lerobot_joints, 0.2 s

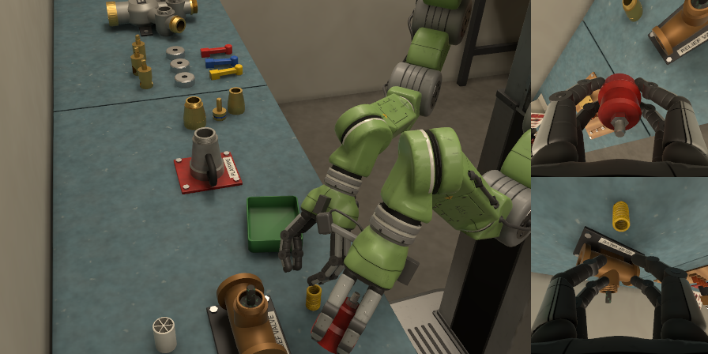R joints -43 -10 50 69 149 86 74, 503 161 111, 49 33 -80, -55 83 0, 34, tips 18 -25 146, 18 25 147, -18 24 147, -18 -24 147. L joints 21 1 36 99 132 132 158, 550 374 223, 49 18 -85, -56 -69 -47, 39, tips 19 27 146, 18 -27 146, -18 -27 146, -18 27 146. Torso joints 735. Base. Camera 807 832 869, -26 -75 -61, -95 32 1
{"right_j1.pos": -42.7, "right_j2.pos": -10.3, "right_j3.pos": 49.8, "right_j4.pos": 69.4, "right_j5.pos": 149.2, "right_j6.pos": 86.5, "right_j7.pos": 73.7, "right_grip.pos": 27, "right_thumb_x.pos": 18.4, "right_thumb_y.pos": -24.9, "right_thumb_z.pos": 146.3, "right_index_x.pos": 18.4, "right_index_y.pos": 25.2, "right_index_z.pos": 146.6, "right_middle_x.pos": -18.4, "right_middle_y.pos": 24.4, "right_middle_z.pos": 146.8, "right_ring_x.pos": -18.4, "right_ring_y.pos": -24.3, "right_ring_z.pos": 146.8, "left_j1.pos": 20.6, "left_j2.pos": 0.8, "left_j3.pos": 36.3, "left_j4.pos": 99.4, "left_j5.pos": 131.5, "left_j6.pos": 132.4, "left_j7.pos": 157.9, "left_grip.pos": 31, "left_thumb_x.pos": 19.0, "left_thumb_y.pos": 27.2, "left_thumb_z.pos": 145.7, "left_index_x.pos": 18.4, "left_index_y.pos": -27.4, "left_index_z.pos": 145.9, "left_middle_x.pos": -18.4, "left_middle_y.pos": -26.9, "left_middle_z.pos": 145.9, "left_ring_x.pos": -18.4, "left_ring_y.pos": 27.3, "left_ring_z.pos": 146.1, "t1.pos": 735.4, "forward.pos": 0.0, "left.pos": 0.0, "turn_left.pos": 0.0}

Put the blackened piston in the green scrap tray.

{"right_j1.pos": -41.1, "right_j2.pos": -1.6, "right_j3.pos": 50.2, "right_j4.pos": 63.1, "right_j5.pos": 148.0, "right_j6.pos": 91.1, "right_j7.pos": 71.1, "right_grip.pos": 21, "right_thumb_x.pos": 18.4, "right_thumb_y.pos": -20.9, "right_thumb_z.pos": 146.3, "right_index_x.pos": 18.4, "right_index_y.pos": 20.2, "right_index_z.pos": 146.6, "right_middle_x.pos": -18.4, "right_middle_y.pos": 20.4, "right_middle_z.pos": 146.8, "right_ring_x.pos": -18.4, "right_ring_y.pos": -20.3, "right_ring_z.pos": 146.8, "left_j1.pos": 20.6, "left_j2.pos": 0.9, "left_j3.pos": 36.4, "left_j4.pos": 99.3, "left_j5.pos": 131.4, "left_j6.pos": 132.5, "left_j7.pos": 157.8, "left_grip.pos": 19, "left_thumb_x.pos": 17.3, "left_thumb_y.pos": 2.1, "left_thumb_z.pos": 135.7, "left_index_x.pos": 24.4, "left_index_y.pos": 8.6, "left_index_z.pos": 129.9, "left_middle_x.pos": -12.4, "left_middle_y.pos": 9.1, "left_middle_z.pos": 130.9, "left_ring_x.pos": -12.4, "left_ring_y.pos": -9.7, "left_ring_z.pos": 130.1, "t1.pos": 735.4, "forward.pos": 0.0, "left.pos": 0.2, "turn_left.pos": 0.0}
